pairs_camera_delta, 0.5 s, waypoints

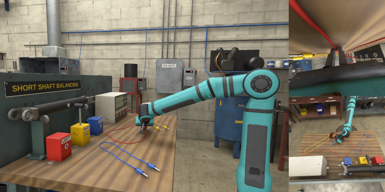R -3 210 1142, -5 53 85, -100 -1 -5, 12. Base. Camera 351, 2 -99 -11

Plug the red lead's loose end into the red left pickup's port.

position x=-14 y=-34 z=-38 rotation rx=+0.0 ry=-4.6 rz=-0.6 grip=-12 | base forward=+0 left=+0 turn_left=+0.0
